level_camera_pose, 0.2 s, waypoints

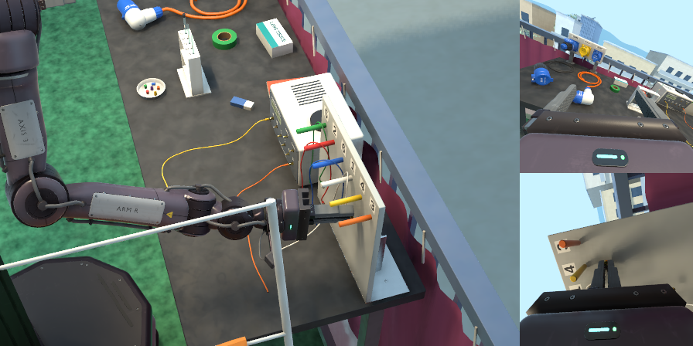R 138 1160 919, 100 3 7, -4 99 12, 5. L -507 1189 1661, 94 7 32, 33 -29 -90, 110. Base. Camera 2186, -1 75 66, 100 2 0
R535790480600503507496599512005 L373797665594507532533471410110 B500500500

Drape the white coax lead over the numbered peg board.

R536792475600503497498597525000
